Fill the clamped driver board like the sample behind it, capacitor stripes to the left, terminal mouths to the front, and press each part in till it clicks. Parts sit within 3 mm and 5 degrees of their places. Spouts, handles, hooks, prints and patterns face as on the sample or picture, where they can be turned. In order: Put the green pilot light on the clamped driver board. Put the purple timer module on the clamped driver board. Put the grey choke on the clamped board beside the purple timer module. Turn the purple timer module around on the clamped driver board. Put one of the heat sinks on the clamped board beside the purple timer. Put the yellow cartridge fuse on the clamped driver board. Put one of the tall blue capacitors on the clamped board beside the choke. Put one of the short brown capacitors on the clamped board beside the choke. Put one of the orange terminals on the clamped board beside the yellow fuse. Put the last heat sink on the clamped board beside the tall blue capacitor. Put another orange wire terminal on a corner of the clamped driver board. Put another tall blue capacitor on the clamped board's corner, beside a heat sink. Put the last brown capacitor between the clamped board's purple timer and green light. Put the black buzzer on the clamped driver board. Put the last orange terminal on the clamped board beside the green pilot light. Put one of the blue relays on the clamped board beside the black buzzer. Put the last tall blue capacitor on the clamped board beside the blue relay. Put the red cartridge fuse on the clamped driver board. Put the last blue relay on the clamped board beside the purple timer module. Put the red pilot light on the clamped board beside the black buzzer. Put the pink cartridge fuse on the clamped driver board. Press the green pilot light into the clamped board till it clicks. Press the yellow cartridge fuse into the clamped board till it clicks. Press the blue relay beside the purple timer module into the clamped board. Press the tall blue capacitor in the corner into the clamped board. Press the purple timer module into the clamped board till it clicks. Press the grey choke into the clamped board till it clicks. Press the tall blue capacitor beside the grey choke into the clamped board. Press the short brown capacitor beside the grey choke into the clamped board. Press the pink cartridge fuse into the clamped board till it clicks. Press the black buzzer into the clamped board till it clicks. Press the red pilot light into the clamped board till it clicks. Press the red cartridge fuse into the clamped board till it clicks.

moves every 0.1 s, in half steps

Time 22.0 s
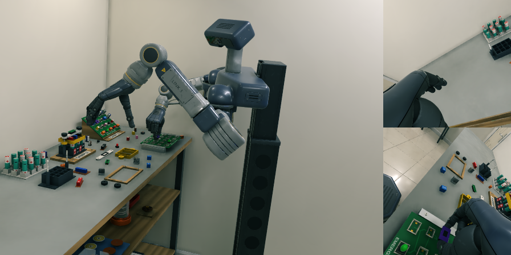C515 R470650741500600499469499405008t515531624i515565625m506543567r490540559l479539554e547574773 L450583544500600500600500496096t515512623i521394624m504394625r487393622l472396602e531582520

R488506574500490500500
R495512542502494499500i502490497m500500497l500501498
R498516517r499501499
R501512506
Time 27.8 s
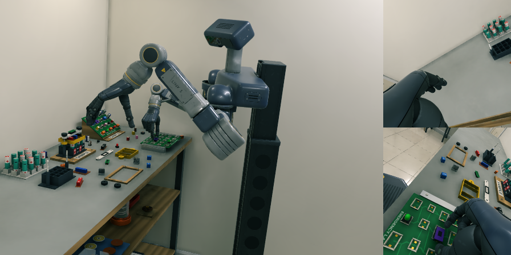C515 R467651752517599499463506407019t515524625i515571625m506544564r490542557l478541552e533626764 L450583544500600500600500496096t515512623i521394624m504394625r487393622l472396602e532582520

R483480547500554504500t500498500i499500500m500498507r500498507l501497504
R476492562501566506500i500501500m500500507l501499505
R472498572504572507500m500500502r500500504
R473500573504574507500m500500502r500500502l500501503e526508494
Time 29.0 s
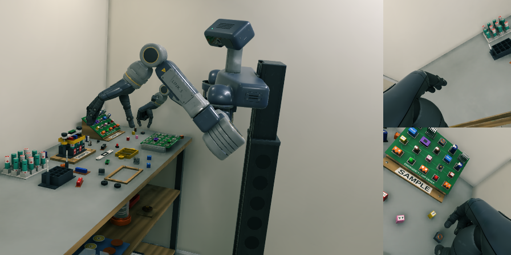C515 R448652796500600498408501538020t515522624i515571625m507544574r490540566l479539560e540630762 L450583544500600500600500496096t515512623i521394624m504394625r487393622l472396602e532582520

R487538526504534500500
R495532512504516500500
R499518503503506501500
R500506500
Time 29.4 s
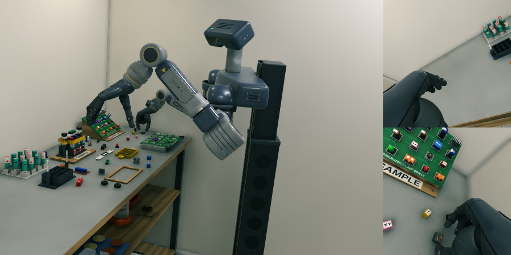C515 R447658798500600500413500549020t515522624i515571625m507544574r490540566l479539560e538633760 L450583544500600500600500496096t515512623i521394624m504394625r487393622l472396602e532582520

R502500499
hold
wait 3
R503498498
hold
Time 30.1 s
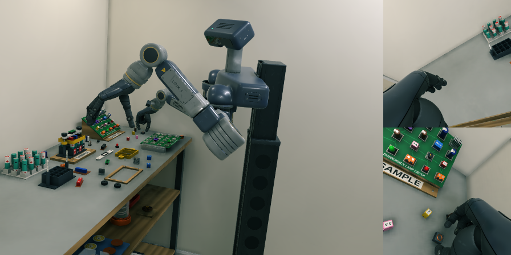C515 R447658798500600500413500549020t515522624i515571625m507544574r490540566l479539560e538633760 L450583544500600500600500496096t515512623i521394624m504394625r487393622l472396602e532582520

hold
R500506500t500502500i500499500
R499512498t500503500i500498500
R501514497t500507499i500493499m500500498r500500498l500500499
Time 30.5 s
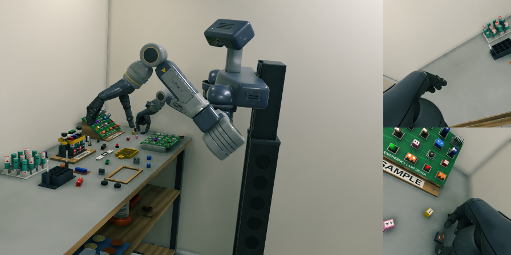C515 R447660798500600500413500549017t516525624i515570625m507544574r490540566l479539560e538633759 L450583544500600500600500496096t515512623i521394624m504394625r487393622l472396602e532582520

R502512499t500501500i500499500m499500500r501500500l500499500
R503510501t500505499i500495499m500500499r500500499l500500499
R503508501t500498500i500501500m500500501r500500501l500500501
Rt500503499i500497499l501500500
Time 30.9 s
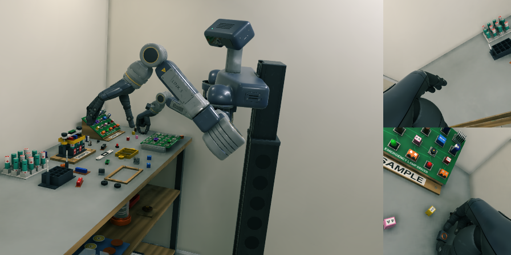C515 R447662798500600500413500549013t516527624i515567625m506544573r490540565l478539559e539635758 L450583544500600500600500496096t515512623i521394624m504394625r487393622l472396602e532582520

Rt500506499i501493499m500500498r500501498l501501498
Rt500509498i501491498m500500497r500500497l501500497
Rm500500497r500500497l501500497
Rt500493502i499506502m500500502r500500502l500500502
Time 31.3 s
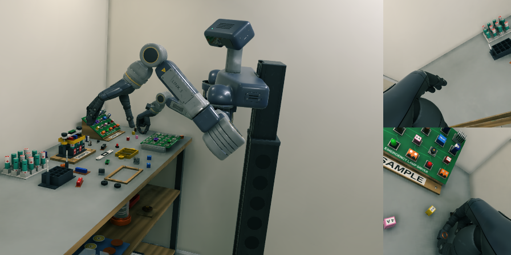C515 R447662798500600500413500549005t515532623i516561624m506544571r490540563l479539556e539635758 L450583544500600500600500496096t515512623i521394624m504394625r487393622l472396602e532582520

Rt499492502i498508502m500500502r500500502l500500502
R502500499t500500501i499501500m500500503r500500502l500500502
Rt501509498i501492498m500500499r500500499l500500499
R502502499t501513497i502488497m500500497r500500497l500500497
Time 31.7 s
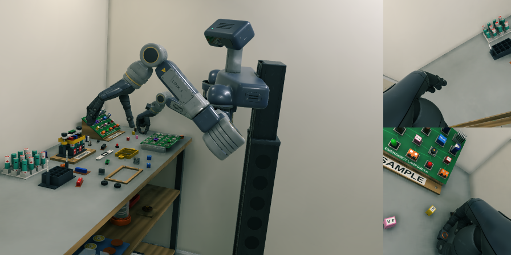C515 R447662798500600500413500549005t516532624i516562624m507544572r490540564l479539558e539635758 L450583544500600500600500496096t515512623i521394624m504394625r487393622l472396602e532582520

hold
Rm500500497r500500497l501501498
Rm500500497r500500497l501501498
R500496500500498500500m500500497l501501498
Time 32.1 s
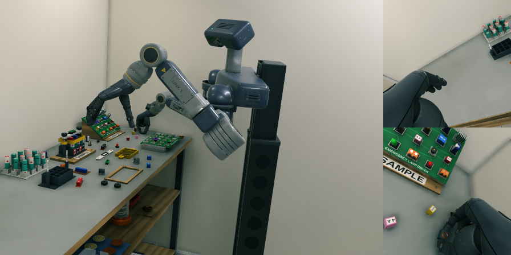C515 R447662798500600500413500549004t516533624i516561624m507544568r490540560l479540555e539635758 L450583544500600500600500496096t515512623i521394624m504394625r487393622l472396602e532582520

R502488499500496500500m500500497r500500497l500500498
R505474493500488500500t501508498i501493498m500500497l500500498
R509458483500474500500
R515456470500456500500m500500497r500501498l500501498
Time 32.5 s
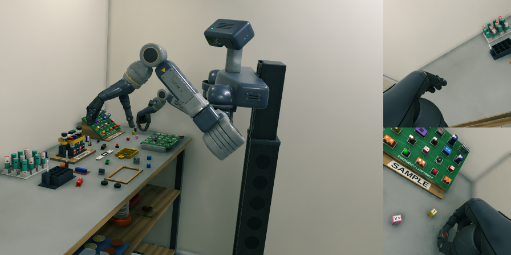C515 R448656795500600500407500536004t516534624i516561624m507544565r490540558l479540552e539633760 L450583544500600500600500496096t515512623i521394624m504394625r487393622l472396602e532582520

R520470458500440500500e518482511
R523484452500430500500e517486509
R525494448498428501500i501492498m500501499r499502499l500501499e510492506
R526498445498426501500e502494503
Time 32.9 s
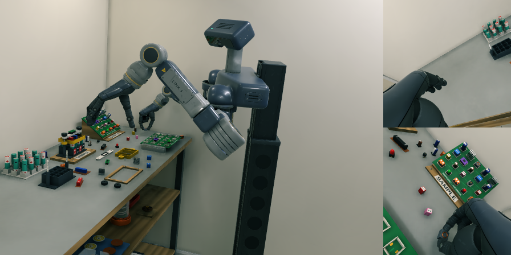C515 R453653784500600500401500485004t516534624i516561624m507545563r490542556l478542551e542630761 L451583544500600500600500496096t515512623i521394624m504394625r487393622l472396602e532582520

R525500444498426501500e495490507
R523500445497426499500
R524500446499426498500
R524500446500426500500
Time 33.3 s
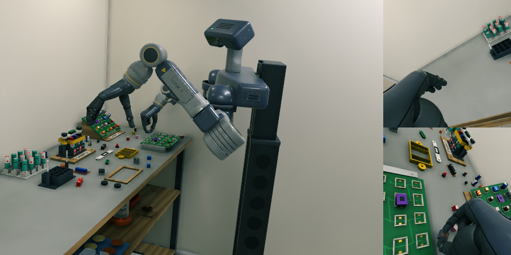C515 R458653773500600500424500435004t516533624i516561625m507545562r490542556l478542551e541628763 L450583544500600500600500496096t515512623i521394624m504394625r487393622l472396602e532582520

R526500445498426501500
R522498450497432499500e478484510
R518498459499442498500e480478514
R513500471500456500500e487476514
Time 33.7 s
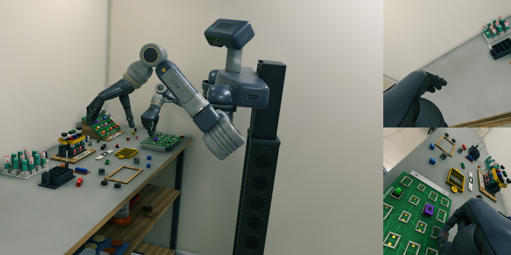C515 R462653763500600500463500407004t516534624i516561625m507545562r490542556l478542551e536625765 L450583544500600500600500496096t515512623i521394624m504394625r487393622l472396602e532582520

R509500483500474500500e495478512
R506500494500488500500e501484509
R503500498
hold
hold
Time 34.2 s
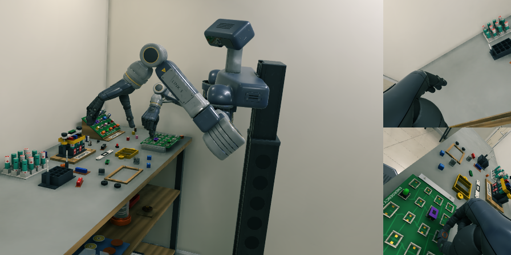C515 R463653761500600500471500404004t516533624i516561625m507545562r490542556l478542551e536622767 L450583544500600500600500496096t515512623i521394624m504394625r487393622l472396602e532582520

hold
R501504502499502498500
R502508503499504498500
R503508501
R503506501
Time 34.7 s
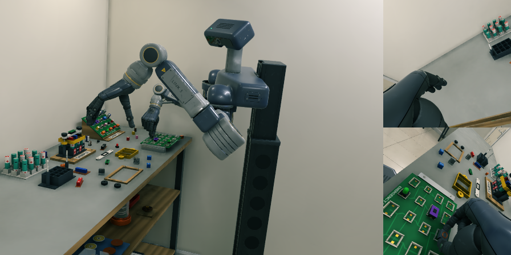C515 R463654761501600499469500405004t516533624i516561625m507545562r490542556l478542551e536623766 L450583544500600500600500496096t515512623i521394624m504394625r487393622l472396602e532582520

R502506499
R502504499
R502502499
hold
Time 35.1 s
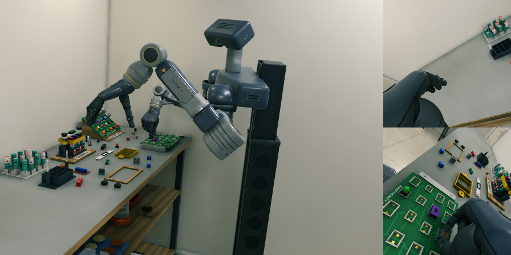C515 R463655761501600499469500405004t516534624i516561625m507545562r490542556l478542551e536623766 L450583544500600500600500496096t515512623i521394624m504394625r487393622l472396602e532582520

hold
hold
Rt500504499i500496499
R500496500t499500500i500499500
Rt500498500i500501500
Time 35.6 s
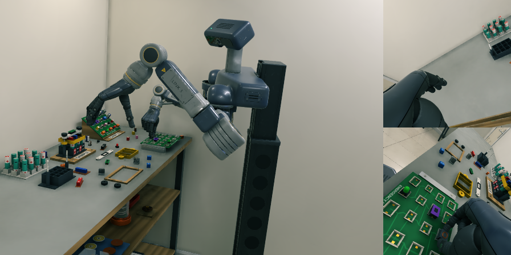C515 R462655761501600499469500405005t515533624i515562625m507545562r490542556l478542551e536623766 L450583544500600500600500496096t515512623i521394624m504394625r487393622l472396602e532582520

R503498501t500497500i500503500
Rt500497500i500504500
R502498499t500495500i500504500m500500501
R499488498501502502500t500495500i500503500m500499505r500498503l500499501
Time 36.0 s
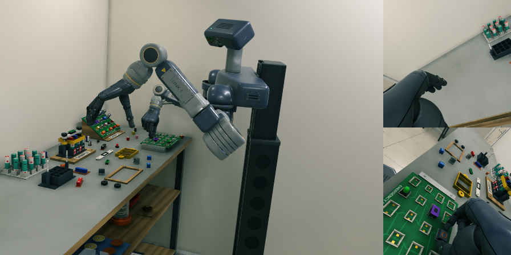C515 R463655761501600499469500405011t515529624i516566625m507545563r490542556l478542551e536623766 L450583544500600500600500496096t515512623i521394624m504394625r487393622l472396602e532582520

R497476495501508502500i500503500m500498507r500498506l501498505
R486466485501522502500t500498500m500498507l500498504
R475466473502538503500m499500506l501498506
R466480462504554507500t500499501m499501504r500500502
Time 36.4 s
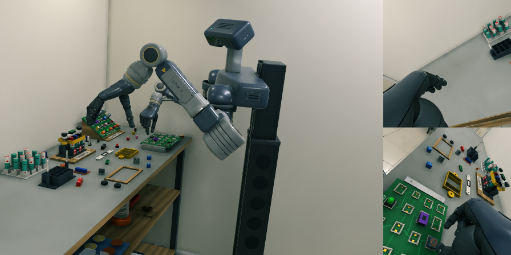C515 R459649758499600501454500411015t515525624i516569625m507543571r490540562l478539556e537624766 L450583544500600500600500496096t515512623i521394624m504394625r487393622l472396602e532582520

R464492454507566508500m500500502r500500502l501500504e527530479
R472498456506572506500m500500502r500500502l500500502e531530477
R486498464507574505500r500500502
R507500475509574504500r500500502
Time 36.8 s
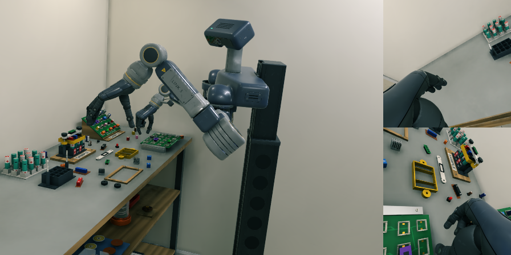C515 R453648750497600508416502446016t515524625i516569625m506543574r490540564l479539559e543630761 L450583544500600500600500496096t515512623i521394624m504394625r487393622l472396602e532582520

R526500485509572504500
R546498496509572504500r500500501
R559498505508572502500
R556500509507564500500e530522471
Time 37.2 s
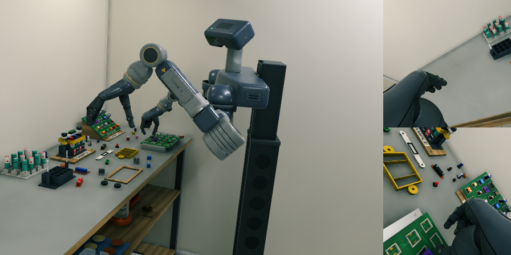C515 R462648748500599515400501497016t515524625i516569625m506543574r490540566l478539559e552638753 L451583544500600500600500496096t515512623i521394624m504394625r487393622l472396602e532582520

R545504511506550499500
R530512508505530497500
R515518505503514498500
R506514503
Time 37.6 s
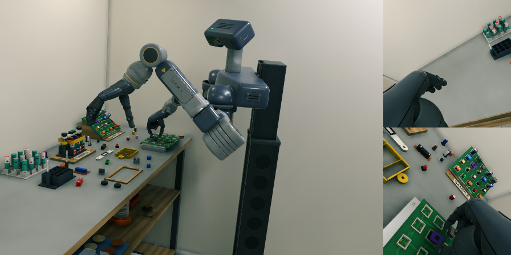C515 R468650750505598518403501523016t515524625i516569625m506543574r490540566l478539559e555641748 L450583544500600500600500496096t515512623i521394624m504394625r487393622l472396602e531582520

hold
hold
hold
R502506499t500501500i499499501
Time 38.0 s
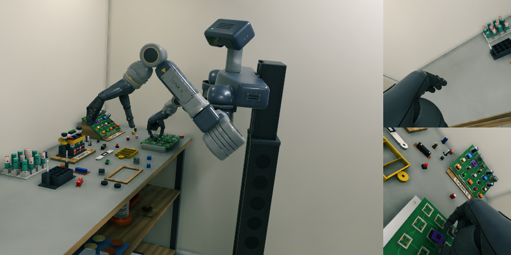C515 R468651750505598518403501523016t515525625i516569625m506543574r490540566l478539559e556641748 L450583544500600500600500496096t515512623i521394624m504394625r487393622l472396602e532582520

R502510499500502500500t500506499i500498500m500500499e501512486
R502512499t500501500i500499500m500501500e491530464
R502514499i500499500e483544447
R503512501t500498500m500500501e484538452
